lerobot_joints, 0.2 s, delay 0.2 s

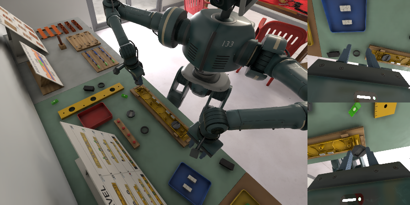R joints -49 100 39 138 -81 82 71, 246 -288 87, -23 7 -97, -31 -95 1, 41. L joints 107 34 -112 101 -78 75 -137, 458 136 113, 0 0 -100, -34 -94 1, 45. Torso joints 367. Base. Camera 776 105 707, -56 -30 -77, -52 85 5
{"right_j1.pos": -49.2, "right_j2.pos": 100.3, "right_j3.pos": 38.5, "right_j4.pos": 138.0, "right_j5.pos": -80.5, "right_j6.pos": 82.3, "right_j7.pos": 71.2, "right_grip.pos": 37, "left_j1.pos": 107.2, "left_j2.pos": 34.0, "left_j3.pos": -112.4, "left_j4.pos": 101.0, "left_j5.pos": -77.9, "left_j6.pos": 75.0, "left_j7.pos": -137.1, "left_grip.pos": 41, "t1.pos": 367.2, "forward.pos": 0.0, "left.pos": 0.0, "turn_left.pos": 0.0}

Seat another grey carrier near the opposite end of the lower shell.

{"right_j1.pos": -53.3, "right_j2.pos": 125.1, "right_j3.pos": 33.8, "right_j4.pos": 134.3, "right_j5.pos": -75.0, "right_j6.pos": 58.9, "right_j7.pos": 81.4, "right_grip.pos": 28, "left_j1.pos": 107.2, "left_j2.pos": 33.9, "left_j3.pos": -112.4, "left_j4.pos": 101.0, "left_j5.pos": -77.8, "left_j6.pos": 75.0, "left_j7.pos": -137.0, "left_grip.pos": 41, "t1.pos": 366.6, "forward.pos": -0.1, "left.pos": 0.1, "turn_left.pos": 0.0}
